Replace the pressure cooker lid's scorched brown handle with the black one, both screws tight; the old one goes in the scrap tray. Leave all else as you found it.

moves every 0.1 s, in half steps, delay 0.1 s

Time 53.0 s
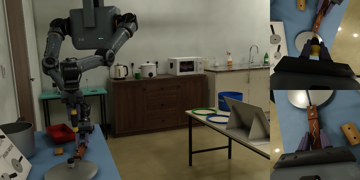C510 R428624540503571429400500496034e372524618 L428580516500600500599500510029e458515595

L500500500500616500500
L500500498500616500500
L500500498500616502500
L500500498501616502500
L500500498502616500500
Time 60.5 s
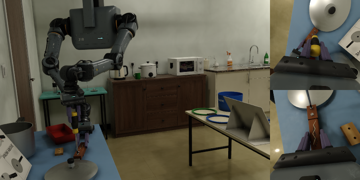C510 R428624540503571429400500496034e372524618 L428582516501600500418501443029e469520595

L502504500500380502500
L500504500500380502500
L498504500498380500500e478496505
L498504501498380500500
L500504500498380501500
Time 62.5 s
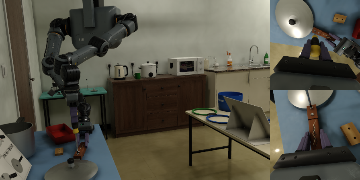C510 R428624540503571429400500496034e372524618 L428582516500600501466500594029e450498588

L500482500500610500500
L500498500500616500500
L500506500500618500500
L500504500500618500500e513532513
L502504500500618500500
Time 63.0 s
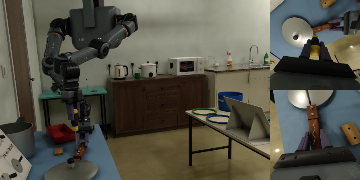C510 R428624540503571429400500496034e372524618 L428579516500600500554500584029e451502591

L502504500500616500500
L500502498500616500500
L500500500502618500500
L500500500502618500500
L500500498500616500500
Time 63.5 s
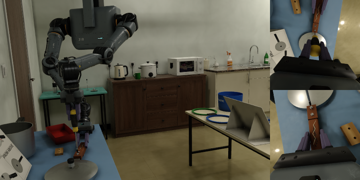C510 R428624540503571429400500496034e372524618 L428580516500600500599500488029e456512594

L500502500500616502500
L500502500500618502500
L502500500500618500500
L500498500500616500500
L500500498500616502500
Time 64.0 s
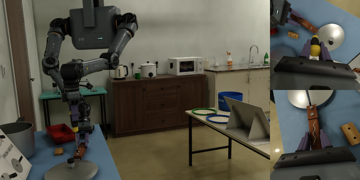C510 R428624540503571429400500496034e372524618 L428580516501600500532500405029e464520598

L499500498500616502500
L500500500500616500500
L500500500500616500500
L500500500502616500500
L500500500502608500500
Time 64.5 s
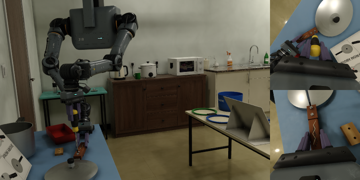C510 R428624540503571429400500496034e372524618 L428580516501600500429500430029e468522597

L500502500500568502500
L500504500
L500508500500502500500
L500512498e498502501
L500508498
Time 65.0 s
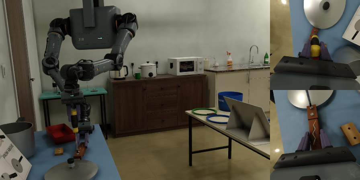C510 R428624540503571429400500496034e372524618 L428581516500600500403500476029e469521596

L500506500
hold
hold
L500504500498450500500
L500504500498400500500
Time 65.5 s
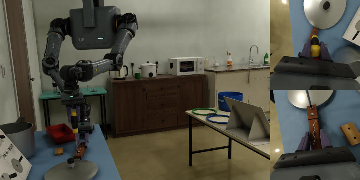C510 R428624540503571429400500496034e372524618 L428581516500600500404500471029e469521596

L500504500498382500500
L502504500498380501500
L500504500498380501500
L500504500498380500500
L500504500500380502500
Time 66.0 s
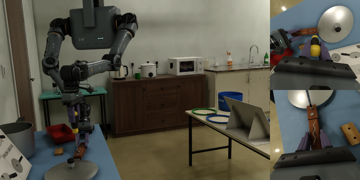C510 R428624540503571429400500496034e372524618 L428581516501600500482501402029e466522598

L500504500498380501500e476486498
L500504500498380500500
L500504500498380500500
L500504500498380501500
L500504500498380501500
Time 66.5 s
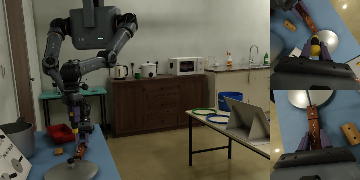C510 R428624540503571429400500496034e372524618 L428581516501600501581500442029e460516596

L500504500498380500500
L500504500498380500500
L500504500498380500500
L500504500498380500500
L500504500498382500500
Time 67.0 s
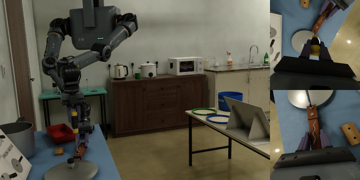C510 R428624540503571429400500496034e372524618 L428581516500600501588499548029e453506592

L500504500496382499500
L500504500498380500500
L500504500498380500500
L500504500498382500500
L500502500498398500500
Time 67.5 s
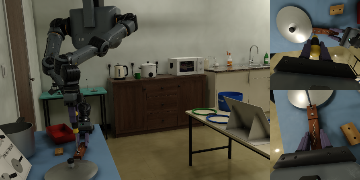C510 R428624540503571429400500496034e372524618 L428581516500600501494499600029e451498589

L500488500498482500500
L500474500498570500500
L498482500500610500500
L500498500500616500500
L502506500500618500500
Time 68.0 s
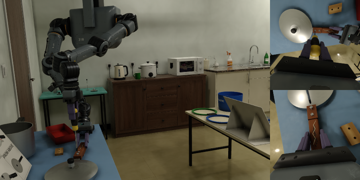C510 R428624540503571429400500496034e372524618 L428578516500600500523500597029e450498589

L500504500500618500500e510530511
L500504498500618500500
L500504500500618500500
L502502500500616500500
L500502500500618500500
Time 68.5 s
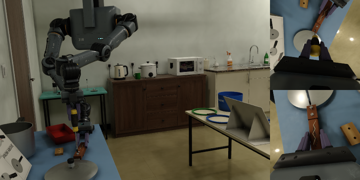C510 R428624540503571429400500496034e372524618 L428579516500600500598500521029e452506592

L500500500500618500500
L500500500500616500500
L500500500500616500500
L500500500500618500500
L500500500500616500500
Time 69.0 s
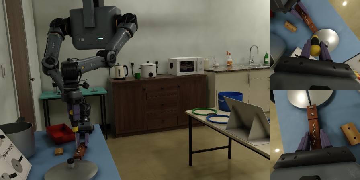C510 R428624540503571429400500496034e372524618 L428579516500600500561500421029e459516596

L500502500500616500500
L500500500500616502500
L500500500502616500500
L500500500500616500500
L500500498500616502500
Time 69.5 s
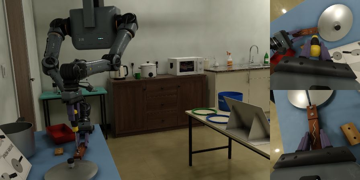C510 R428624540503571429400500496034e372524618 L428579516501600500456500410029e466522598

L502500500501616502500
L499498498500608500500
L498502500500568500500
L500504500
L500510500
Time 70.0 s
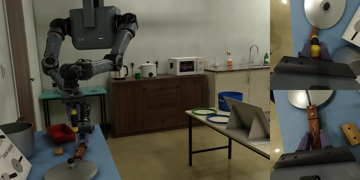C510 R428624540503571429400500496034e372524618 L428580516500600500403500475029e468522597

L500514500500500500500
hold
hold
hold
L500504500498450500500
L500504500498400500500
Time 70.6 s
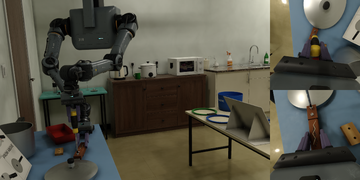C510 R428624540503571429400500496034e372524618 L428581516500600500403500476029e468521596

L500504500498382500500
L502504500498380501500
L500504500498380501500e481494504
L500504500500380502500
L500504500500380500500
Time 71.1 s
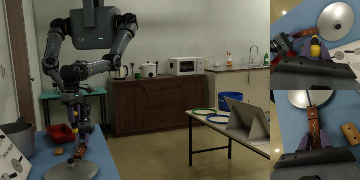C510 R428624540503571429400500496034e372524618 L428581516500600500472500404029e465521598

L500504500498380500500
L502504500498380501500
L502504500498380501500e469472491
L500504500498380501500
L500504500498380500500
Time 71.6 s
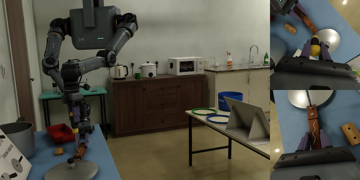C510 R428624540503571429400500496034e372524618 L428581516500600501574500433029e458514595

L500504500498380501500
L500504500498380501500
L500504500498382500500
L500504500498382500500
L500504500498380500500
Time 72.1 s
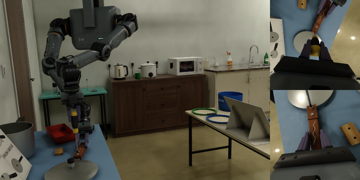C510 R428624540503571429400500496034e372524618 L428581516500600501592500538029e452504591

L500504500498380500500
L500504500498382500500
L500504500498382500500
L500504500498382500500
L498502500498398501500
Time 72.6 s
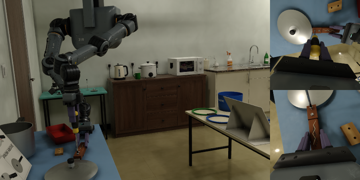C510 R428624540503571429400500496034e372524618 L428581516500600501506499600029e450497588

L500488500498480501500
L500474498500570500500
L500482498500610500500
L502498499500616500500
L502506500500618500500e505526512
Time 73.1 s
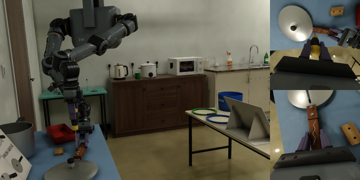C510 R428624540503571429400500496034e372524618 L428578516500600500523500597029e450498589

L500504498500618500500
L500504500500618500500
L500502500500618500500
L500502500500618500500
L500502500500616500500
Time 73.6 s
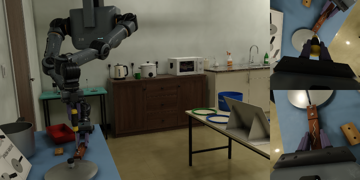C510 R428624540503571429400500496034e372524618 L428579516500600500595500532029e451504591

L498502500500616500500
L500500500500618500500
L500500500500618500500
L500500500500616500500
L500500500500616500500
